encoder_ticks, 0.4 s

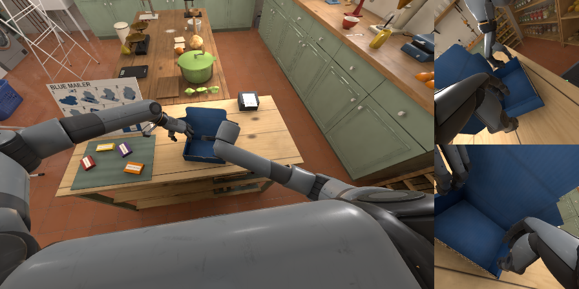R joints 16 31 -51 111 9 -88 72, 469 -90 866, -22 5 -97, 94 -24 -23, 31, tips 17 22 124, 26 71 124, 6 68 123, -15 72 121. L joints 59 55 -77 93 110 -46 -60, 533 107 891, 0 0 -100, 6 100 0, 52, tips 17 -13 123, 27 -81 125, 6 -81 125, -16 -82 121. Torso joints 754. Head -8 59. Camera 116 -9 1493, 51 -7 -86, -14 -99 0
2232,2397,1463,3308,2146,1048,2872,31,17,22,124,26,71,124,6,68,123,-15,72,121,2719,2672,1168,3108,3294,1520,1367,52,17,-13,123,27,-81,125,6,-81,125,-16,-82,121,754,1957,2717

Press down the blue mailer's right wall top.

2227,2394,1459,3291,2150,1062,2872,35,17,22,123,26,72,124,6,76,127,-15,72,121,2720,2669,1169,3103,3296,1517,1365,52,17,-13,123,27,-82,125,6,-81,124,-16,-82,121,753,1957,2717
